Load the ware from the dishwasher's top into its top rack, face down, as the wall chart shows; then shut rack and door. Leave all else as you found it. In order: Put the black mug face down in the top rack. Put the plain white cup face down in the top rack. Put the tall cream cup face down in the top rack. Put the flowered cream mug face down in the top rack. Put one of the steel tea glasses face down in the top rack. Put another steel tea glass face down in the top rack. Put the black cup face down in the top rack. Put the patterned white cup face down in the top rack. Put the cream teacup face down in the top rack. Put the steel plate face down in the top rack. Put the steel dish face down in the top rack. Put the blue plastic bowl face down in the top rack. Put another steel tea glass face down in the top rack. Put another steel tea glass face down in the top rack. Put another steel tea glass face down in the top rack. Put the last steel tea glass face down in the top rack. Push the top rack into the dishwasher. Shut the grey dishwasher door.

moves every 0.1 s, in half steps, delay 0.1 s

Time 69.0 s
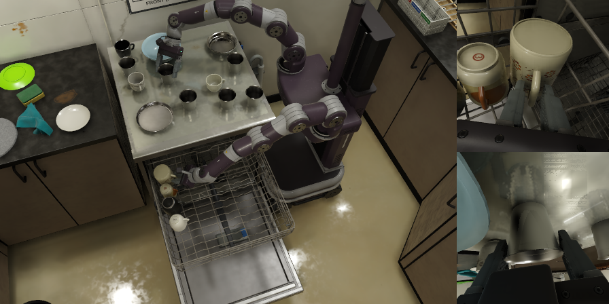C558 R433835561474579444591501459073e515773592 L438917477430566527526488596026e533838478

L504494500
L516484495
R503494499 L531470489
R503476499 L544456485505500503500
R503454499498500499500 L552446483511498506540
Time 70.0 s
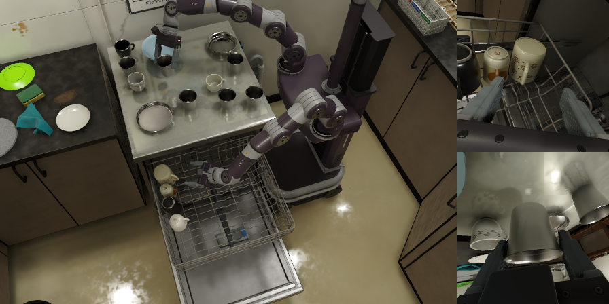C558 R435816556482576438589486456073e515771592 L458893471421550535525474593082e548818473

R522458421474508472500 L554406484534498521500
R525468416475508471500 L552406485533498523500
R527474412477508472500 L549406485533498523500
R525480407477508472500 L545408488533498523500
R527486403474508472500 L542408489533498523500
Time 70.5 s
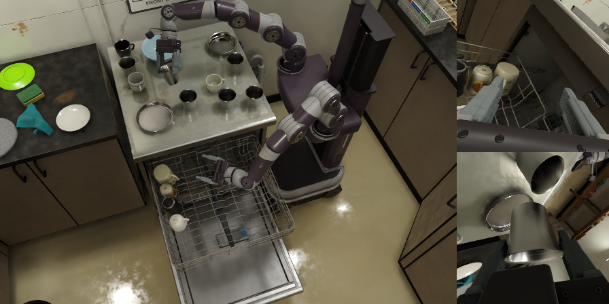C558 R441807535495565424577454456073e512774586 L472869466412522542529453584082e561807469

R527490403474508472500 L538408489533500523500
R525492404476508473500 L535408490533500523500
R525494404477508472500e497510480 L531410489533498523500e513476493
R525498404477508472500e499510463 L525408491532498524500e506476497
R525500404475508471500 L520408493532498524500
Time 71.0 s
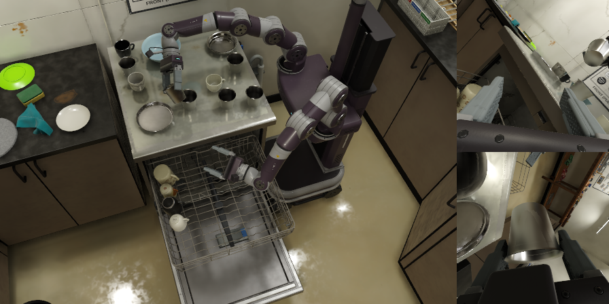C558 R448805509505547412558427464073e512776577 L481845463409491542537438569082e568799468

R523500408476508473500 L515410494532498524500
R522502414476508473500 L504412497532498524500
R522502414475510471500 L493410501533498523500
R519502419475510471500 L478410506533498523500
R518502428477508472500 L467416510529498522500
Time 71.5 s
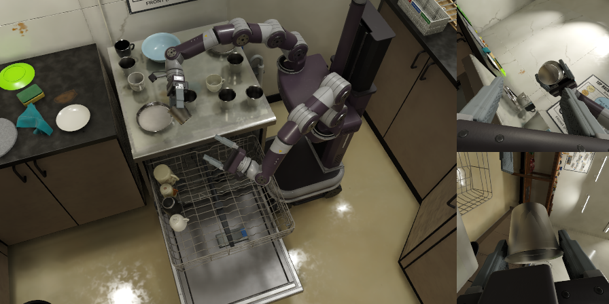C558 R454806484508526404534408478073e512780567 L482822462413462532550429550082e569794471

R514500441478508474500 L462436511523498517500
R510500453478510474500 L467456511516498513500
R507500470482508479500 L482478508
R505498487487506486500
R504496497495502493500 L501496503
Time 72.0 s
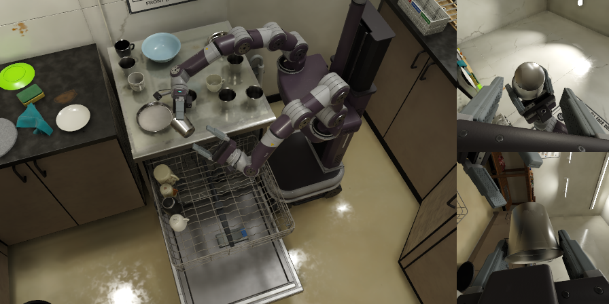C558 R456806471505507400511401494073e513784560 L474811464418448525557429541082e564793475

R502498501
hold
R502500501497500501500
hold
R504498502500500500500
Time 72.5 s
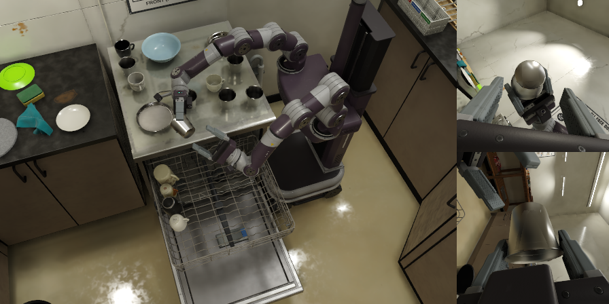C558 R457806471504504400509400496073e513785559 L474810464418448525557429541082e564793475

hold
R501496503
hold
B500499500
B500490500
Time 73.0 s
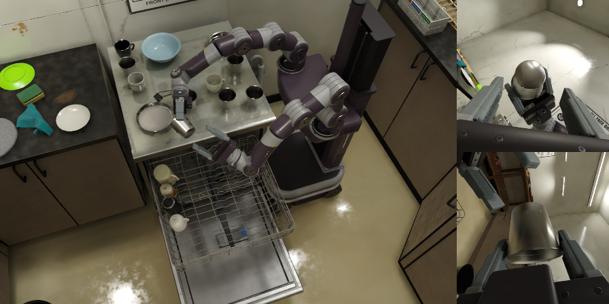C558 R456806471505505400509401496073e513785560 L474810464418448525557429541082e564793475

B500475501
B500461501
B500453501
B500452501
B500462501
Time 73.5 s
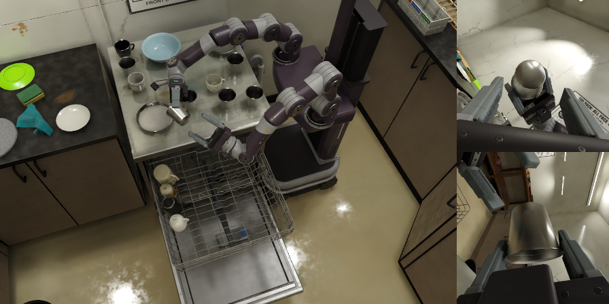C558 R451806488505505400509400496073e508784574 L469810481418448525557429541082e559793490

B499476501
hold
hold
hold
hold
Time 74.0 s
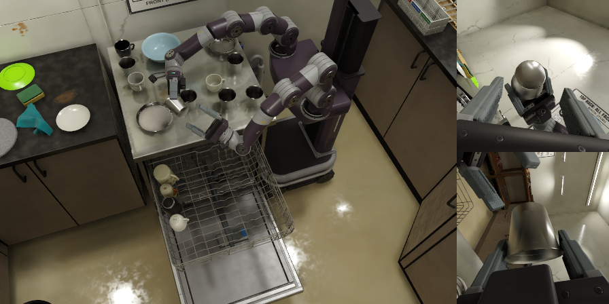C558 R449806494505505400509401495073e505785584 L467810488418448524557429541082e556793500

L502496505500500500500
hold
L502498501
hold
hold
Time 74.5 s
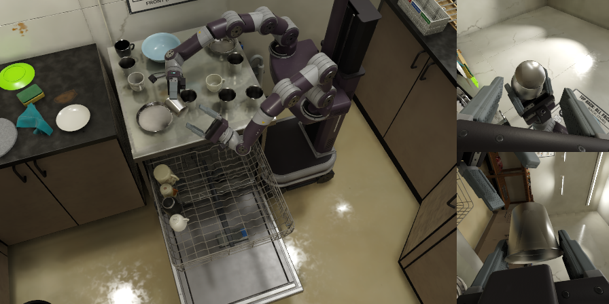C558 R449806495505505400509401496073e505785584 L467810488418448524557429541082e556793500

hold
L489494503500508500500
L477488504498516499500
L464480508497518501500
L459476512497516501500
L462476516498510499500
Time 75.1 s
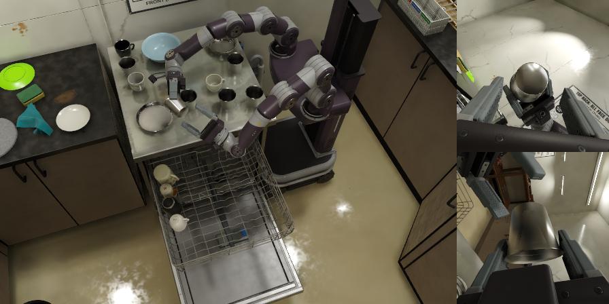C558 R449806495505505400509401496073e505785584 L462808488421448532561429536082e553794498

L471476516
L476478514
L482484513
L490490506
hold
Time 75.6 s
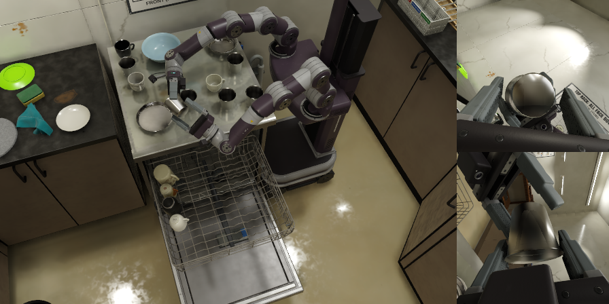C558 R449806495505505400509401496073e505784584 L454803492422448536562429533082e549794498

hold
L501498503500500500460
L501498503500500500460
L501498503500500500460
L503494504500500500490
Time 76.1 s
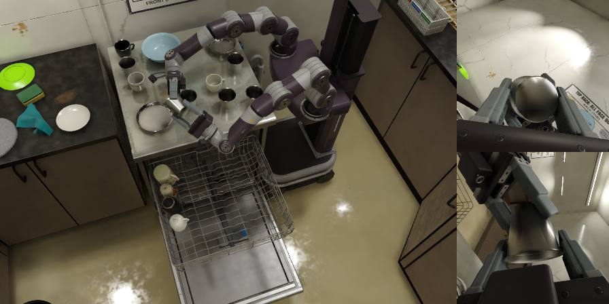C558 R449806495505505400509401495073e505784584 L453803492422449536562429534060e548794498

L503494504502502501490
L503496504502502501490
hold
hold
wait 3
R502498501497500501521
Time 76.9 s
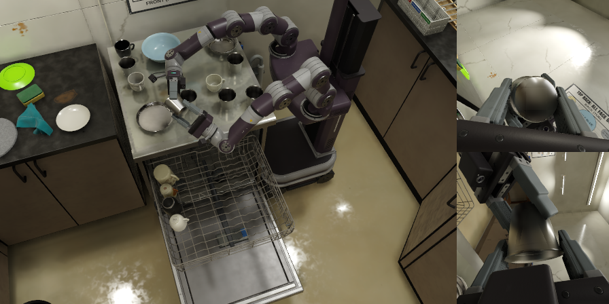C558 R449806495505505400509401495073e505784584 L453803492421449535561429535060e549794498

hold
L504496502
hold
R504498502500500500500
hold
R502498513
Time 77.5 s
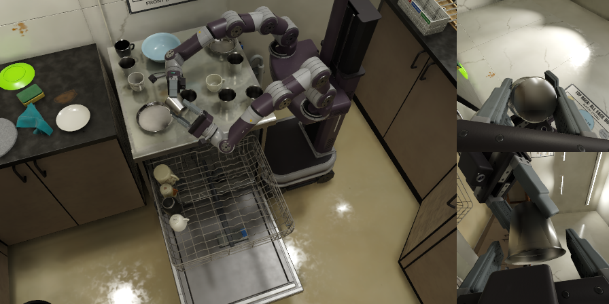C558 R449806495505505400509401496094e505784584 L453803492422449536562429533059e549794498

R501496535
R499496561502500501500
R496496578506502506500
R492498585512504511500 L501498489
R487500586520508518500 L502500467
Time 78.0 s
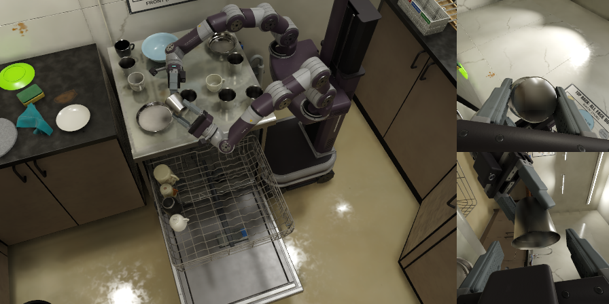C558 R448806506503506400510401494094e507780590 L453803492422449536562429533059e549794498

R480506582526510523500 L504506443496496495500
R475508575528510524500 L505514425491490488500
R469510570528512524500 L504522413486486479500
R465510568529512525500 L507534408482482474500
R463512564529510525500 L511544410480482471500
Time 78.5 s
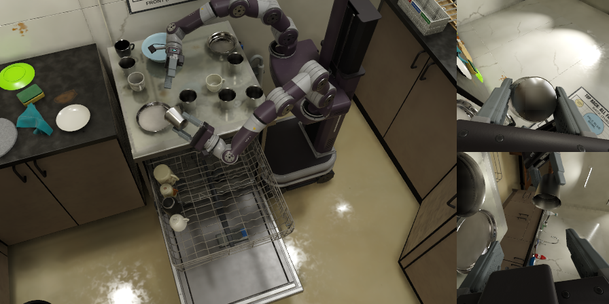C558 R442808527491527404528408472094e511771600 L454806476416458534554426541059e550796491

R459514562529510525500 L513552414480482471500
R456514563528512524500 L515556419480482471500
R455514562528512524500 L515558422480482471500
R452516563528512524500 L519562424480482471500
R449518563528510524500 L520566426480482471500
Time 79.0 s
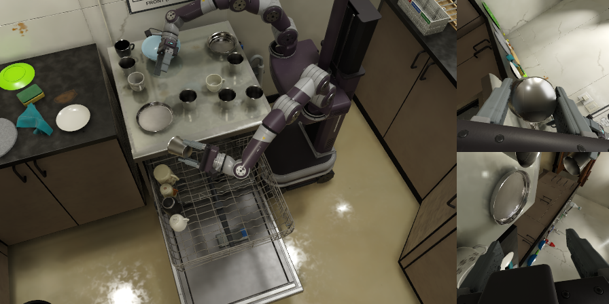C558 R430812543473546415544427447094e512768605 L457821453404488525526425561059e555795482

R449518563528510524500 L520568431480482471500
R447520564529512525500 L520572431479484468500
R447520564529512525500 L523574433479484468500
R446520566527510526500 L525576434478484470500
R446520566528510524500 L523576437480486471500
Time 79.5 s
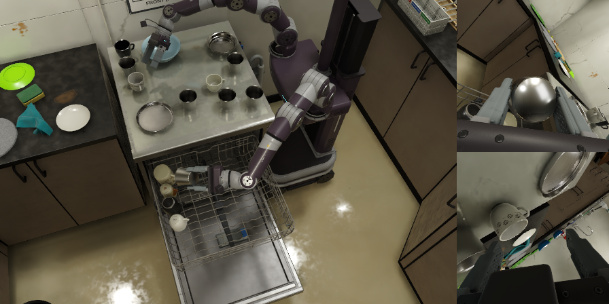C558 R415817560454557432552455427094e509770608 L463840433402519510495435576059e558798475

R447520567529510525500 L523580437481486469500
R451518560529510525500 L525582438479486468500
R457516554528510524500 L526582444479486468500
R468510542523508520500 L527584446479486468500
R481506526519506515500 L526588448479486468500
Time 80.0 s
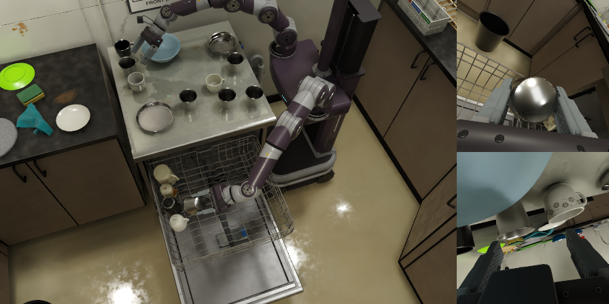C558 R402822576436560451552487416094e506773610 L469862416412546493470456584059e557804470

R493502512512504511500 L525590454479488468500
L525594459479488468500
L524600465479488468500
L523600474481490472500
L519592486484492475500
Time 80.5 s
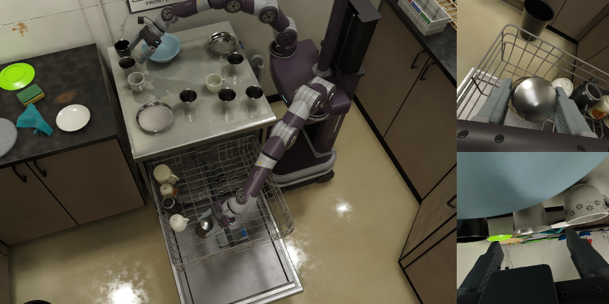C558 R399823579430558459550500414094e507773610 L476888403430567474451483586059e553814466

L514570496489494483500
L508542502493496492500
L503516504
L502502505
hold
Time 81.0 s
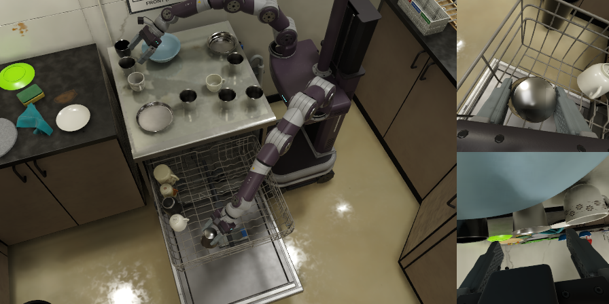C558 R399823579430558459550500414094e507773610 L479904401441573465446498584059e549823466

hold
hold
hold
R500500504
hold
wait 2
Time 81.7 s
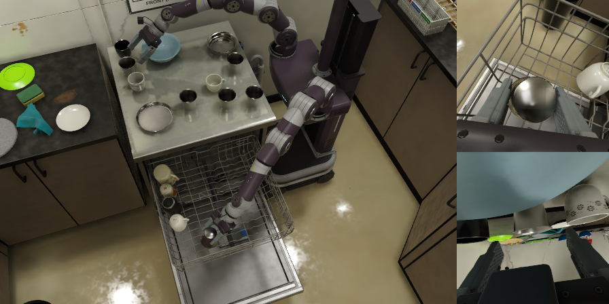C558 R398824579430558459550500414094e506773610 L479905401441573465446498584059e549823466

R489510496 L503502499503498495500
R474522488 L506506497508498490500
R467530484 L508510498508498489500
R468528483500500500500 L509510496508496489500
R473524487 L510514499506496489500
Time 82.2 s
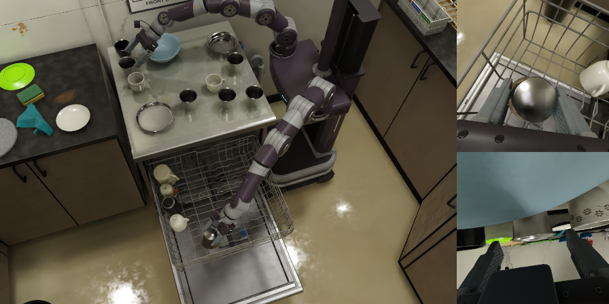C558 R394828577430559459550500414094e502779608 L480906401446578467445497584059e547822464

R478520490 L509518500504496493500
R481514492 L506520501502498496500
R486512492500500500460 L506522501
R493506496500500500460 L505520503
R497500501499502502460 L504516502
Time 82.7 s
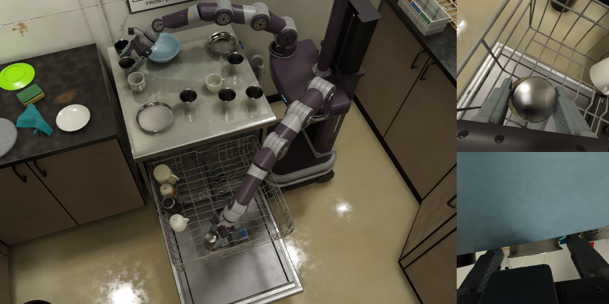C558 R388834573431559459551499414082e496788606 L481912400451582470443497582059e547827463

R501498503499502502490 L504508502
R502498501500500500490 L504500502500500500517
R502498501500500500490 L503500504
hold
hold
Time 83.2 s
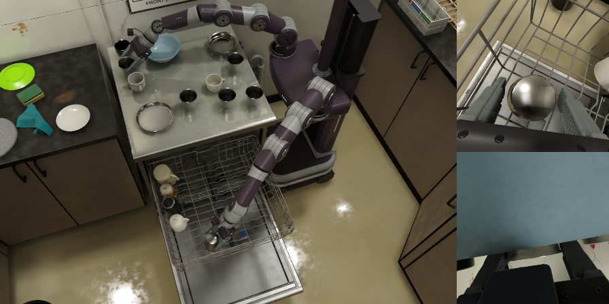C558 R387834573430559460550500413074e495788606 L481914400451582470443497582076e547830463

R504496502
R504478502
R502454501500498500500 L505494503
R507432495496496495500 L513482509
R516420488491492488500 L525466516
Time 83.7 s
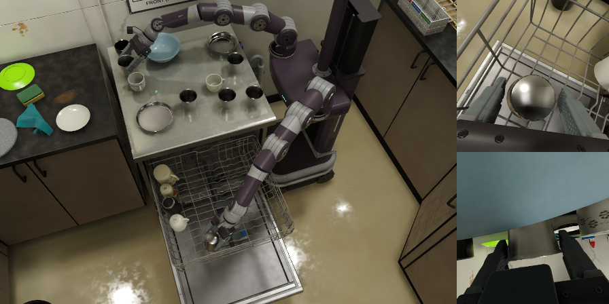C558 R387829573430559459550500414074e496787606 L482914400451582469443497582076e547829463

R532422470485488482500 L537450525
R548432451480484478500 L544440531502502501506
R561444431478482474500 L545426543509508509500
R571462420476482473500 L536414554516514516500
R576478416478484474500 L519408561522520519500
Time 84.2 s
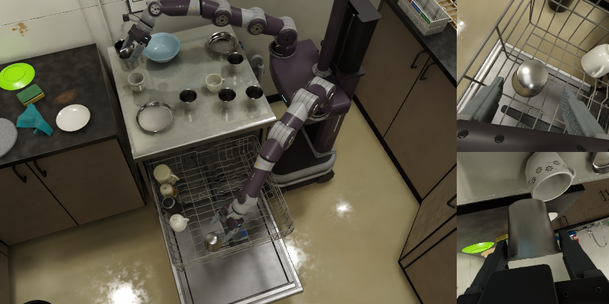C558 R396811562446563444557479421074e494788605 L490901407448581472445494583082e552809465

R578484415478484474500 L503404565523522520500
R580492412478482474500 L492402569524522522500
R579496413478482477500 L485402569524524522500
R579500413478484477500 L482400570524526522500
R580502412479484475500 L479400571523526520500
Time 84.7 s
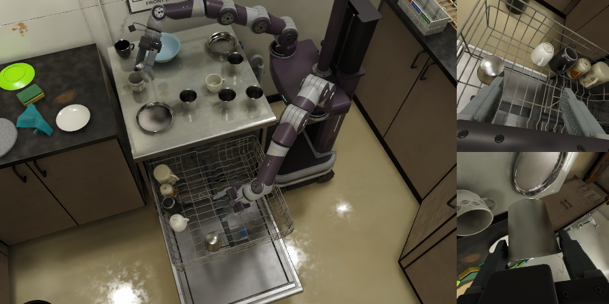C558 R416808540470560426559451436074e500780599 L491876423430572497464469588082e561791470

R579502413479484475500 L479402571523524520500
R577506417478484474500 L478404573523526520500
R577504417477482476500 L482402575525526521500
R577506417477482476500 L484402575523526520500
R575506418478482474500 L484402575522528521500
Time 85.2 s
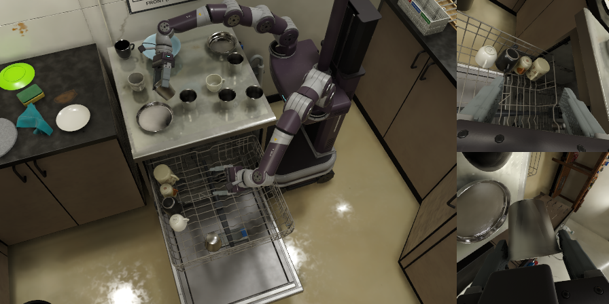C558 R436809517494549413553428456074e504778592 L485851442421556526491448585082e563780474

R570506427478484474500 L485406576523528520500
R561506438478484474500 L486406579523528520500
R550504450477484476500 L488408585523530520500
R532500470481488480500 L486414588522530519500
R517498486487492486500 L483422589522530519500
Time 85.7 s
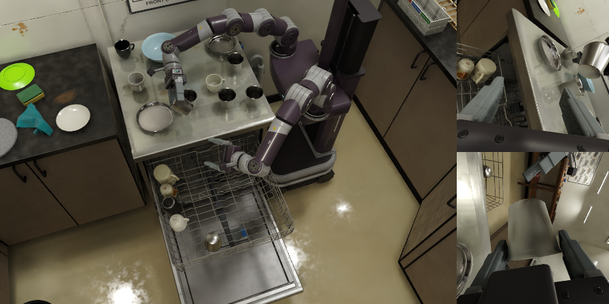C558 R453811498517530406539411478074e504783584 L481826462423534554521433571082e562774479

R509498496493494492500 L477434592520528518500
R504498500 L471448591518528517500
L472468576516522513500
L477484554511514508500
L488494530506508506500
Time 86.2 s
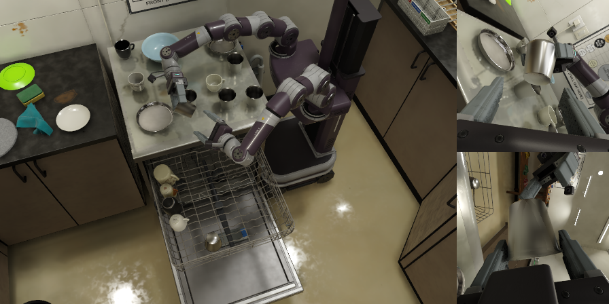C558 R455811496523523405533407485074e503787583 L474812484434513574545428552082e556774484

hold
L501498503
hold
L499498506
L485500524
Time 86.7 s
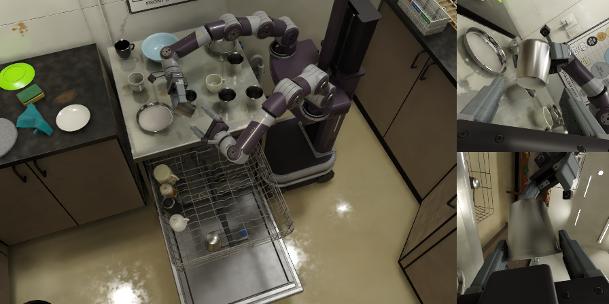C558 R455811496523523405533407485074e503787583 L472811487437509577549428549082e554775484

L469502540
L463504546
L466502545
L475502537
L483500527
